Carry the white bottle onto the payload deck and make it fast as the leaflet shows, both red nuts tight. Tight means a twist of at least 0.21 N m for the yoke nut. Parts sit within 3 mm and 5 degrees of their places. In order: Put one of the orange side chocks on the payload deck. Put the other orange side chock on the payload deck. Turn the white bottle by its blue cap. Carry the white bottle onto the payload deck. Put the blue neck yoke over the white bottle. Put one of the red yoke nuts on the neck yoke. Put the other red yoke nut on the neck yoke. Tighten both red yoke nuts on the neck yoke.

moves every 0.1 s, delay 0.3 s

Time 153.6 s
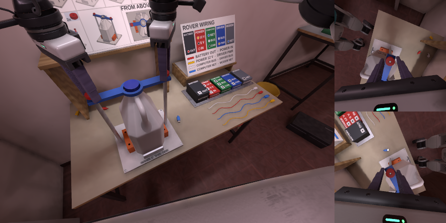C552 R500569347500600500482500402044e565505310 L444569319500600500419500558044e391512266 E489552

R500500500500483500500 L500500500500483500500
R500500500500469500500 L500500500500469500500
R500500500500458500500 L500500500500456500500e501493498
R500501500500453500500 L500500500500450500500
R500500500500451500500 L500500500500448500500
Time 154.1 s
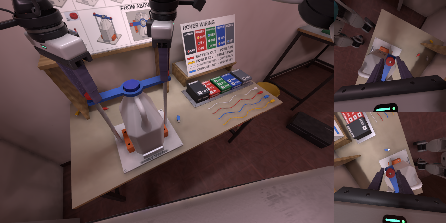C552 R500569347500600500495500400044e566506310 L444569319500600500412500547044e391512266 E489552

R500500500500451500500 L500500500500448500500
R500500500500451500500 L500500500500449500500e502491497
R500500500500451500500 L500500500500449500500
R500500500500452500500 L500500500500449500500
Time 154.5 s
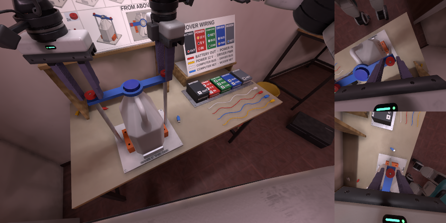C552 R500569347500600500559500419044e566508311 L444569319500600500402500478044e391509266 E489552

R500500500500452500500e500501501 L500500500500449500500
R500500500500451500500 L500500500500448500500
R500500500500451500500 L500500500501448500500e502490496
R500501500500452500500 L500500500501449500500
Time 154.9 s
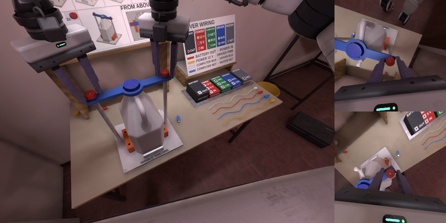C552 R500569347500600500598500480044e566511312 L444569319500600500446500416044e392506265 E489552

R500500500500452500500 L500500500500449500500
R500500500500451500500 L501500500500449499500
R500500500500451500500 L500500500500449500500e503490497
R500500500500451500500 L500499500500449500500
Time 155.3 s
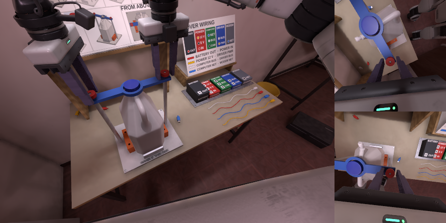C552 R500569347500600500586500551044e566512312 L444569319499600500521500402044e393502264 E489552

R500500500500451500500 L501500500500449500500
R500500500500452500500 L500500500500448500500
R500500500500452500500 L499500500500448500500e505488495
R500500500500451500500 L500499500500449500500
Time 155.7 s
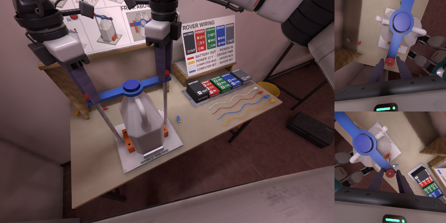C552 R500569347500600500529500596044e566514313 L444569319500600500583500444044e395499263 E489552

R500500500500451500500 L501500500500449500500
R500500500500452500500 L500500500500449501500
R500500500499452500500 L499500500500449501500
R500500500500451500500 L500500500500449500500e508487496
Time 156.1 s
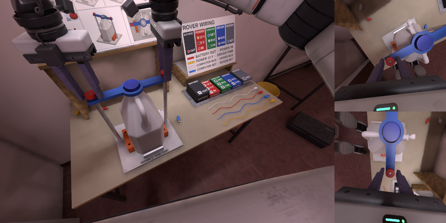C552 R500569347500600500458500591044e566516313 L444569319500600500598500519044e397494261 E489552

R499500500500451500500 L500500500500449500500
R500500500500451500500 L500499500500449500500e504495498
R500500500500451500500 L500500500500449500500
R500500500500452500500 L499501500500448500500
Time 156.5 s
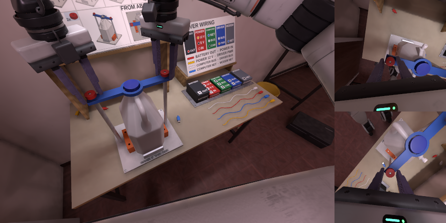C552 R500569347500600500408500539044e566517313 L444569319500600500557500582044e399490260 E489552

R500500500500452500500 L500500500500448500500
R500500500501454500460e500498500 L501499500500451500460
R500500500501464500460 L501500500500463500460
R501500500500478499460 L500500500500478500460
